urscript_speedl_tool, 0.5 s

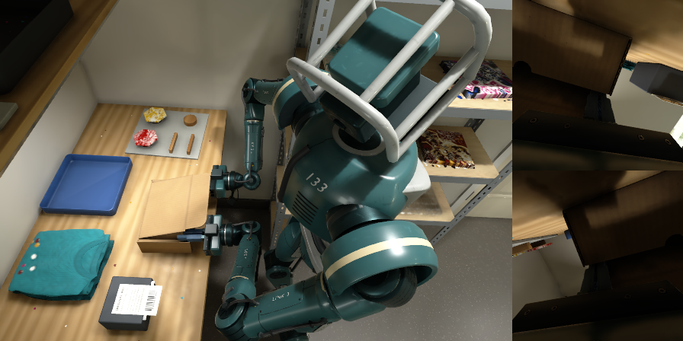R -174 872 661, -99 10 2, -3 -7 -100, 2. L -173 871 456, -99 13 1, -1 7 -100, 3. Base. Camera 961, 4 77 64, 100 -5 0

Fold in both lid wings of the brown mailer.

speedl(in_tool([-0.032, 0.000, 0.003, 0.02, 0.23, -0.01]), a=5) # right
rq_move(254) # right
speedl(in_tool([-0.031, -0.001, 0.002, -0.03, 0.24, 0.00]), a=5) # left
rq_move(255) # left
set_base([0.000, 0.000, 0.000])
